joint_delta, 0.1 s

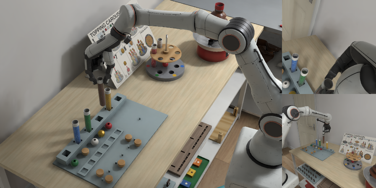R joints 7 29 72 15 65 -58, 761 48 243, -10 19 -98, 91 41 -2, 7, tips 22 46 177, 22 87 178, 9 62 92, -14 58 81, -31 59 73. Torso joints 420. Base. Camera 114 1178 1290, 29 -70 -66, -92 -39 0

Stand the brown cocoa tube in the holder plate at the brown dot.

R539480483475571509493t501512497i502488497m500501498r499501499l500500499 B500500500
